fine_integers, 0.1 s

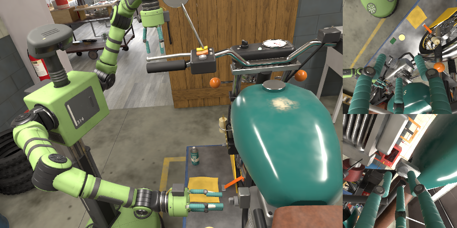R 772 -160 1090, 93 35 -3, -31 85 43, 33. L 420 203 1418, 1 -6 -100, -1 100 -6, 58. Camera 922 -579 1714, -44 71 -55, 89 44 -14
77198,-16016,108974,687,16375,6243,3251,42022,20289,141774,-183,31286,-942,5794

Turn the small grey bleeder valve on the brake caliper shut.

72762,-17692,109074,605,16405,6311,7251,45553,18277,137074,-717,30745,-3153,4162
